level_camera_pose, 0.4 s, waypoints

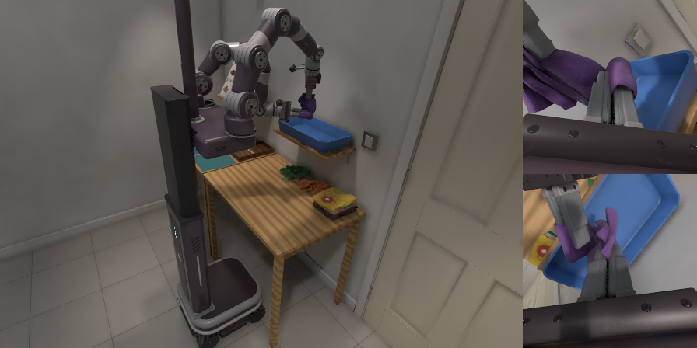R 238 375 1419, 4 93 37, 9 -37 93, 7. L 225 460 1399, 100 5 -8, -9 85 -53, 7. Base. Camera 951, 1 50 86, 100 -2 0
R560594605504593537509463593007 L556615600600505492491585447007 B500500500

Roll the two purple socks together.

R560597605503593535508465593007 L556615600600505492490544411007
